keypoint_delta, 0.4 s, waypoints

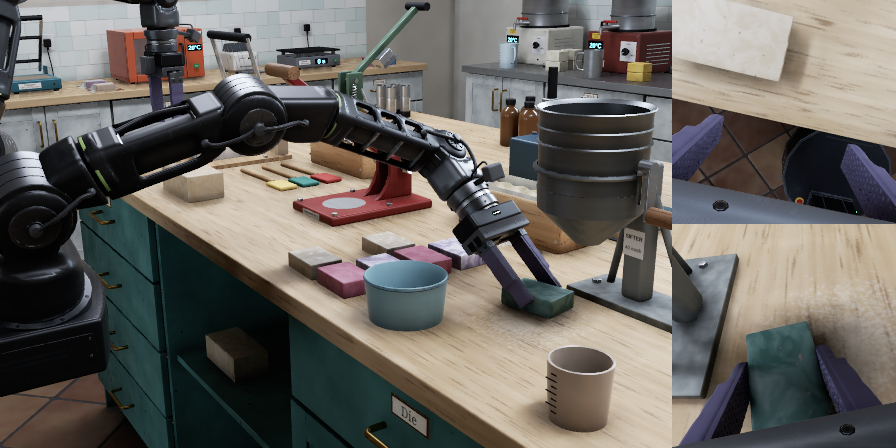R 286 450 1146, 50 68 -54, -74 0 -68, 59. L -365 280 1756, 0 100 0, 51 0 -86, 110. Camera 473, -1 28 96, 100 3 0

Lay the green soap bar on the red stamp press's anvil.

R402444588505498526544499525 L500500500500500501500499501
